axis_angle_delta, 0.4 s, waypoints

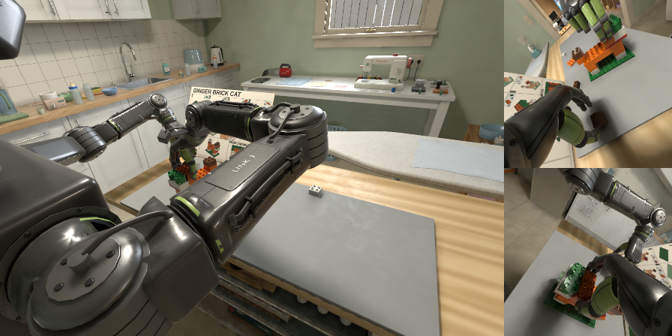R 432 117 112, -1 2 -100, 18 98 1, 61, tips 14 9 124, 23 85 125, 6 85 125, -10 42 56, -22 42 51. L 577 284 59, -1 -3 -100, 1 100 -3, 46, tips 15 -16 124, 24 -77 125, 6 -77 125, -10 -40 66, -22 -39 59. Base. Camera -1 -407 490, 72 47 -51, 52 -86 -6

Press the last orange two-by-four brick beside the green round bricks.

right position: 0.3 -0.4 2.0; rotation: -0.93 0.36 -0.04 0.1; gripper: 8.4; thumb: 0.1 -1.0 0.0; index: 0.0 1.0 0.0; middle: 0.0 1.2 0.1; ring: 0.0 -0.1 0.6; little: 0.1 -0.2 0.5
left position: -0.1 0.0 0.0; thumb: 0.0 0.0 0.0; index: 0.0 0.0 0.0; middle: 0.0 0.0 0.0; ring: 0.0 0.0 0.0; little: 0.0 0.0 0.0
base: 0.0 0.1 0.0
